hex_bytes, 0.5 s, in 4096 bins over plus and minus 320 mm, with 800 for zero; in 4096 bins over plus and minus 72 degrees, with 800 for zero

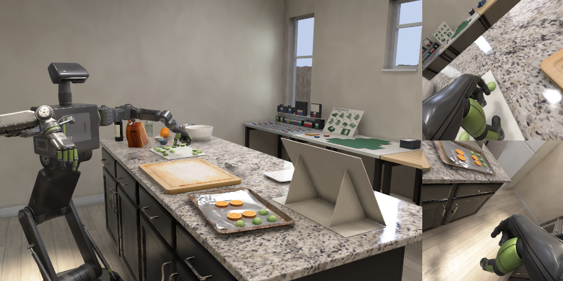R -561 363 1403, 0 100 0, 83 0 -56, 30, tips 15 15 125, 15 78 125, 7 44 74, -9 41 66, -21 39 60. L -179 461 2268, 0 100 -1, -89 0 -46, 29, tips 16 -16 107, 16 -77 108, 6 -43 74, -10 -40 66, -22 -39 59. Base. Camera 534, 0 18 98, 100 0 0

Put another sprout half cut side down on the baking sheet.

8017FE7FF800800800AFA8008008008008008008008008008008008008008008004AC7418297FF8005B5B26800800800800800800800800800800800800800800800800800800
